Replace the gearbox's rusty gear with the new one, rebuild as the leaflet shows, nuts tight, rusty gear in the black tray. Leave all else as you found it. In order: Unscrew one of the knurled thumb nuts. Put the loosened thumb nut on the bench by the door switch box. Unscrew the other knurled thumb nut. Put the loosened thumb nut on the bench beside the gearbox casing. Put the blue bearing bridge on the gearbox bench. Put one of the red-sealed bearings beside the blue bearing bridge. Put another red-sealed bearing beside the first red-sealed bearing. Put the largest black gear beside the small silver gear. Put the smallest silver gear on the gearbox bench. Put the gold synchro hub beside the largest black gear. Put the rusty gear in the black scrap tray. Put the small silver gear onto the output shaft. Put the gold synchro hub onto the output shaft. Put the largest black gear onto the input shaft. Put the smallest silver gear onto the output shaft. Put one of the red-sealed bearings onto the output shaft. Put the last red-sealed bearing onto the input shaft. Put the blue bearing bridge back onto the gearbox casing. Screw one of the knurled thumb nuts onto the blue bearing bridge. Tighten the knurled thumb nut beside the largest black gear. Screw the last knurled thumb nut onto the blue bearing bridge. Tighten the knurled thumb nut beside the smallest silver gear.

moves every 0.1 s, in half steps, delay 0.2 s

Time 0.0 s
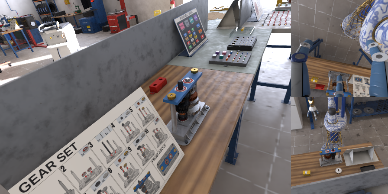C533 R645555353500600500423500436142t500418647i571541647m429541647e655483273

hold
R491502505500506500500t500506500i495497500m505497500
R478504513500516500500t500512500i490494500m510494500
R463508524500534500500t500511500i490494500m510494500
R448510530500552500500t500509499i491495499m509495499
R446512532500566500500t500506500i491495500m509495500
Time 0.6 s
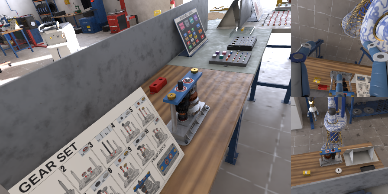C533 R641556355500600500415500447126t500429647i562535647m438535647e651482276

R452510528500570500500t500505500i490495500m510495500
R461508523502570500500t500506500i490494500m510494500
R467508520502570500500t500507500i490494500m510494500
R472506517502570502500t500508500i490494500m510494500
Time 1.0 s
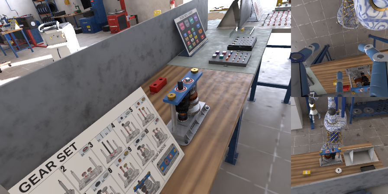C533 R630558361501600500400501494104t500436647i550529647m450529647e641480282

R474506517502572502500t500508500i490494500m510494500
R476504515500572500500t500508500i490494500m510494500
R476504513500572500500t500508500i490494500m510494500
R478506511500570500500t500508500i489494500m511494500
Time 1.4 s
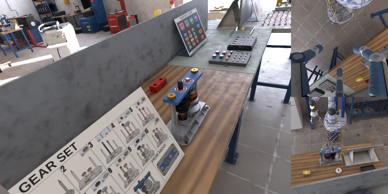C533 R624559365500600500411500545079t500446647i539522647m461522647e637479286

R480504512502570502500t500511500i489494500m511494500
R480504512502572502500t500512500i495497500m505497500
R480504512500572500500t500512500i495497500m505497500
R480504512500572500500t500512500
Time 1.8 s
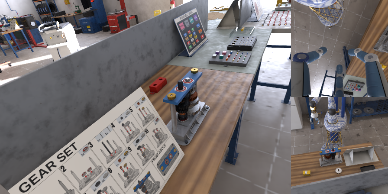C533 R620560367500600500445500583053t500459647i527516647m473516647e634479289

R482504512500570500500t500506498i491495497m509495497
R483502510502572500500t500521492i472484485m527484485
R483504510502572500500t500503500i501500500m499500500
R483504510500572502500t500512497i489494495m511494495
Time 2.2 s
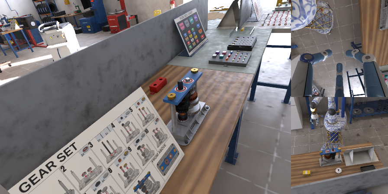C533 R616561369500600500494500600026t500473644i516509643m484509643e631480292

R482504512500572502500t500493504i515509507m486508507
R482504512500572500500i510506504m490506504
R483504510500570500500
R483502510502572500500
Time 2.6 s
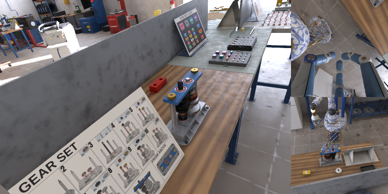C533 R612562372500600500545500589029t500475646i519511645m481511645e628480295

R481502510502572500500
R481504510500572500500
R480504512500570500500
R480504512500570500500
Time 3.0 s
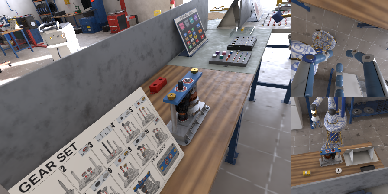C533 R608563374500600500584500555038t500473647i523514647m476514646e626480297

R480504512502572500500
R480504512502572500500
R480504512502570502500
R478504513500570502500
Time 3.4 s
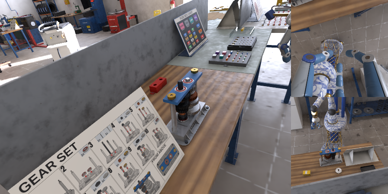C533 R604564376500600500600500505039t500473647i523514647m476514646e622481300

R476506515500572500500
R474506517500572500500
R470506516502572500500e470508512
R468506518502572500500
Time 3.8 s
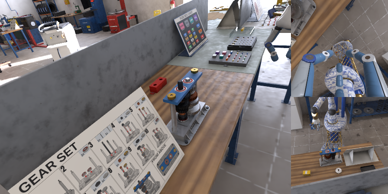C533 R599565379500600500589500455039t500473647i523514647m476514646e618482303

R463508522500570500500
R456510527500570500500
R446512532502568500500
R448512532502558500500e437528522
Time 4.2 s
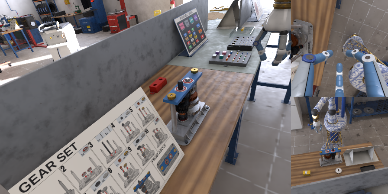C533 R591567384500600499555499416039t500473647i523514647m476514646e610485307

R457510525500540500500e422534512
R472504515500520502500e439528502
R489500507502508502500
hold
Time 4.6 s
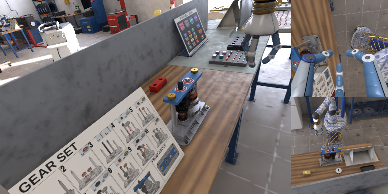C533 R582569389500600499526499404039t500473647i523514647m476514646e596492311

hold
hold
R500494500
R500480500e498482498
R500464500e498464500
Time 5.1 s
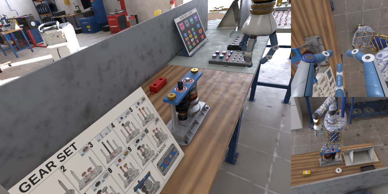C533 R582569389500600500526500403039t500473647i523514647m476514646e596492311

R500454500e500454500
R500456500e500456500
R500464500e498458500
R500480500e498474500
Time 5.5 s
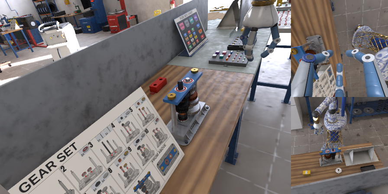C533 R582561389500600500526500403039t500473647i523514647m476514646e596484310

hold
hold
hold
hold
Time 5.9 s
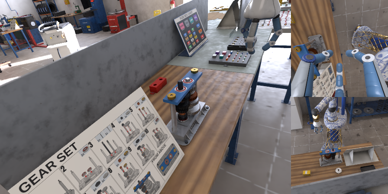C533 R582557389500600500526500403039t500473647i523514647m476514646e595480311

hold
B503498502
B509495507
R500500502 B516490514
B524485521
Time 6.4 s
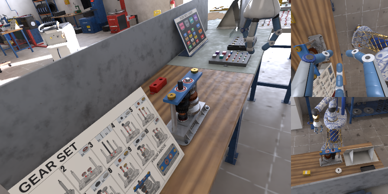C533 R580557390500600500526500404039t500473647i523514647m476514646e595480312

B531481526
B536478531
B540476534
B543475536
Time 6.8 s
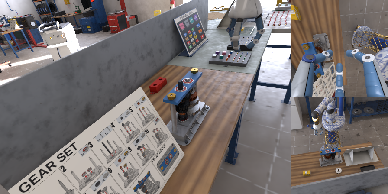C533 R570557400500600500533500406039t500473647i523514647m476514646e590480323

B545474537
B543474537
B541475535
B537478531
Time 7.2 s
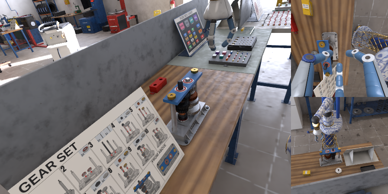C533 R553557413500600500543500410039t500473647i523514647m476514646e581480338

B532481526
B525485521
B517490515
B509494508
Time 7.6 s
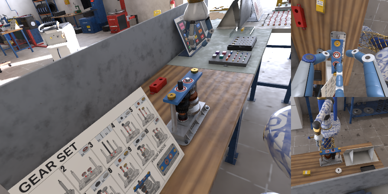C533 R539557421500600500551500414039t500473647i523514647m476514646e574480348

hold
hold
hold
R500500500
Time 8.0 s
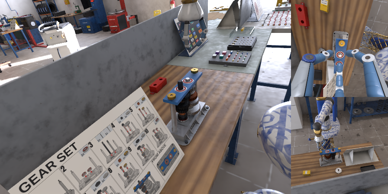C533 R537557422500600500551500414039t500473647i523514647m476514646e572480350

hold
hold
hold
R500502500
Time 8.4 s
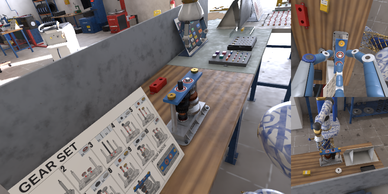C533 R537557422500600500551500414039t500473647i523514647m476514646e573480350

R503516499
R505534498
R510564498
R512590497500502500500
R510594498
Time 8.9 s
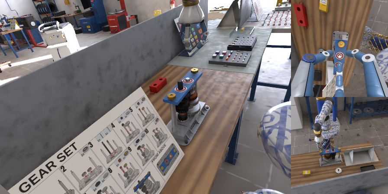C533 R538562422500600500552500414039t500473647i523514647m476514646e571481351

R507582499
R504560500
R503538499
R501518498
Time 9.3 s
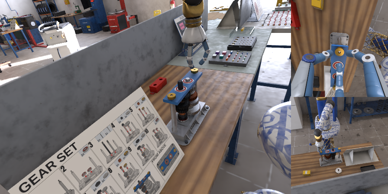C533 R540582421500600499551499414039t500473647i523514647m476514646e567485353

hold
hold
hold
hold
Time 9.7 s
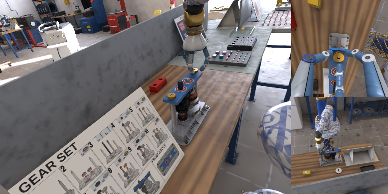C533 R540584421500600500551500414039t500473647i523514647m476514646e566485353

R499502502
R499506502
R499510502
R502512501
R502510501
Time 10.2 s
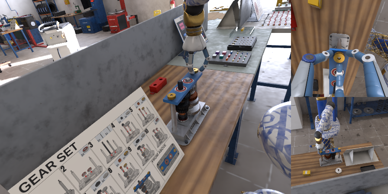C533 R540586421500600500551500414039t500473647i523514647m476514646e565486354

R500500500
hold
hold
hold
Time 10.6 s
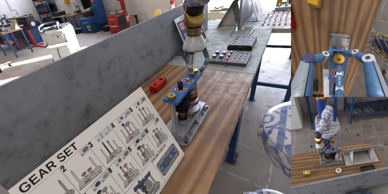C533 R540586421500600500551500414039t500472647i523514646m476514646e565486354

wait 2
R500498500t500504500i497498500m504498500
R500496500500496500500t500505500i496498500
R500496500500482500500t500505500i496498500m504498500
R500498500500460500500t500505500i496498500m504498500
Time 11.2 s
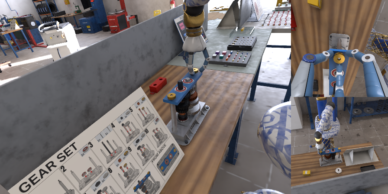C533 R540585421500600500552500414033t500476647i522512646m478512646e566486354

R500500500500430500500t500505500i496498500m504498500
R500500500500402500500t500500499i496497500m504498500
R502500501500388500500t500499499i500499500m502499500
R500500500500384500500t500508497i493495496m508496496
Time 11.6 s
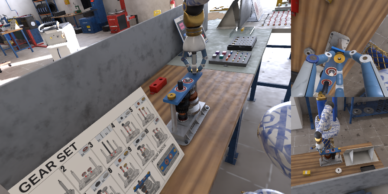C533 R540585421500600500585500447027t500478647i518511647m481510647e569484356

R500500500500384500500t500515495i486491492m515492492
R500498500500382500500t500519492i480487488m520489488
R502498501500384500500
R502498501500384500500
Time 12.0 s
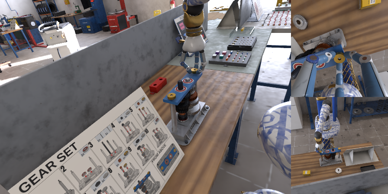C533 R540585421500600500595500530024t500480646i517511646m483509646e574482360

R500498500500382500500m519490489
R500498500500384500500
R500498500500384500500
R500498500500384500500
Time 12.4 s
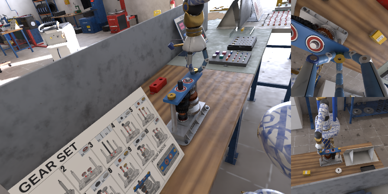C533 R540585422500600500541500591023t500481646i516511646m483509646e578481363

R500498500500384500500
R501498498500384500500t500516493i482485489
R501498498501384498500
R500500500499384497500
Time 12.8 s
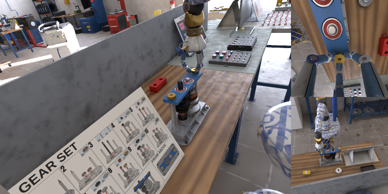C533 R540585422499600500458499591023t500481646i517511646m483509646e583480366

R500500500498384499500
R501498498500384500500
R501498498500384500500
R501500498500384500500
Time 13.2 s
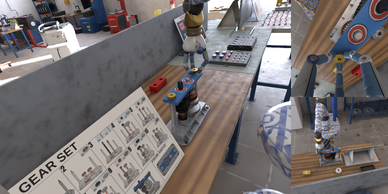C533 R540585422500600500404500528023t500481646i517511646m483510646e586480369

R501500498500382500500
R501500498500382500500
R501500498501384498500
R501500498501384498500i483485488m520491489
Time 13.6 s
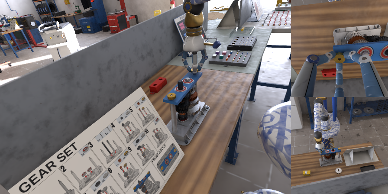C533 R540585422499600500416500446023t500480646i516511646m483509646e590480372

R501500498498382499500
R503500499498384499500
R503500499500384500500
R503500499500382500500
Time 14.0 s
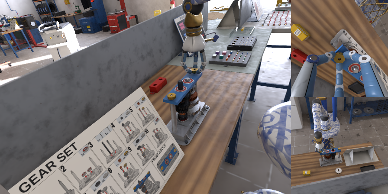C533 R540585422500600500484500401023t500480647i517510646m483510646e593481376

R501500498500384500500
R501500498498392499500
R501500498498416499500e529512530
R502500501500442500500e535516535
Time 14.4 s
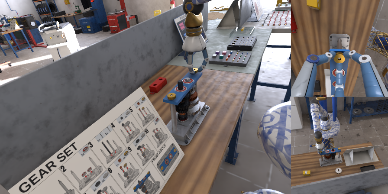C533 R540585421500600500562500422023t500480647i517510646m484509646e597482379

R502500501500470500500
hold
hold
R500500500499506502500t500513494i486490492m514493493e507502505
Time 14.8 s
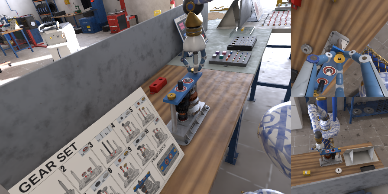C533 R540585422500600500582500442023t500480647i517510646m484510646e602484384

R500498500500512500500t500504498i495496498m505497498e508504508
R502498501500526500500t500499500i500501500m499500500
R502498501500544500500t500499500i501501500m499500500
R500498500500572500500t500499500i501501500m499500500
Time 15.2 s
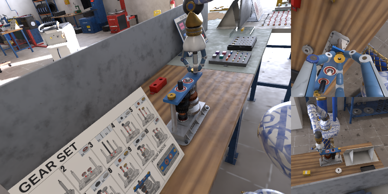C533 R540585422500600500573501432027t500478647i519510647m482511646e603485384

R500498500500598500500t500498500i502501500m499501500
R500498500500612500500t500496499i504502499m496501499
R500498500500614500500i503502500m495502500
R500498500500616500500
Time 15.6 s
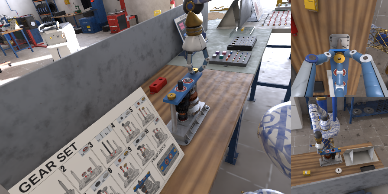C533 R540584422500600500521500402031t500476647i521511646m481512646e599483381

R500498500500614500500t500499500m498501500
R500498500500616500500
R500500500500616500500
R500500500500616500500
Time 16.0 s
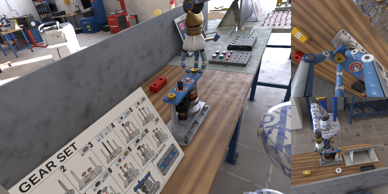C533 R540584422500600500441500420037t500473646i522513646m477513646e595481377

R500500500500616500500
R500498500500614500500
R500500500500616500500
R501500498500616500500
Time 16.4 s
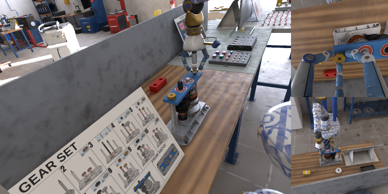C533 R540584422500600500400500491037t500473646i523513646m477513646e591481373

R501500498500616500500
R500498500502616501500
R499500502502616501500
R500500500500616500500
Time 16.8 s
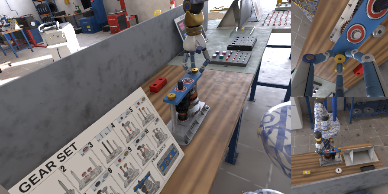C533 R540584421500600500427500569037t500473646i523513646m477513646e587480370

R500500500499614502500
R500498500500614500500
R500498500500616500500
R500500500502616501500
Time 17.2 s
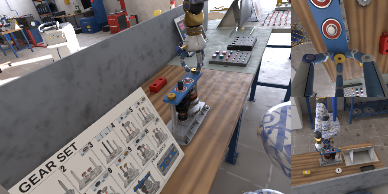C533 R540584422500600500514500599037t500473646i523513646m477513646e584480367

R500500500502616501500
R500500500500616500500
R500500500500614500500
R500500500500616500500
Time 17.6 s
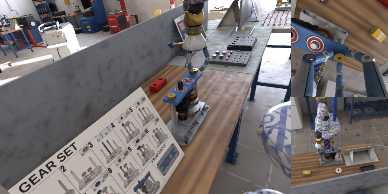C533 R540584422500600500577500563037t500473646i523513646m477513646e580481364

R501498498500616500500
R501498498502616501500
R500500500502616501500e486504487
R500502500500614500500
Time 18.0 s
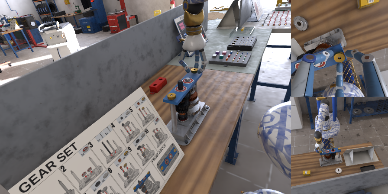C533 R540584421500600500599500484037t500473646i523513646m477513646e576481360

R500502500500606500500
R500502500500584500500
R500502500500558500500e474510484
R500502500500528500500
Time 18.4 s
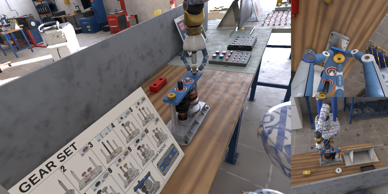C533 R540585421500600500561500421037t500473646i523513646m477513646e572483358

R498500499
R502500501500502500500
hold
R500500500
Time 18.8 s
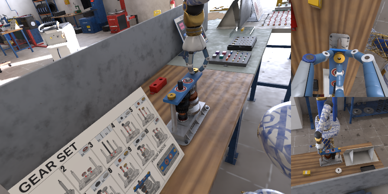C533 R540585422500600500550500414037t500473646i523513646m477513646e570484356

Rt500502500i498499500m501499500
Rt500504500i496498500m503498500
Rt500504500i496498500
Rt500504500i496498500m503498500
Rt500504500i496498500m503498500
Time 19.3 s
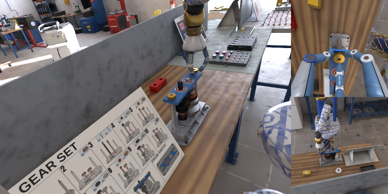C533 R540585422500600500550500413031t500477646i520511647m479512646e570484356

Rt500502500i496498500m503498500
Rt500499500i500500499m503498501
Rt500506497i493496496m506497497
Rt500513495i485491492m513492493
Rm513493493
R500498500500496500500
R500498500500480500500
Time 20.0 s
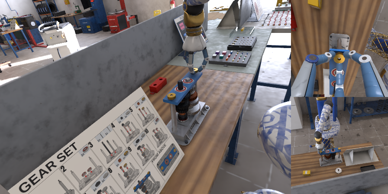C533 R540585422500600500550500413024t500480646i516510646m482510646e570484356

R500498500500460500500i487491493
R500498500500428500500
R501498498500402500500
R501498498500390500500t500512494i485490492m515492492
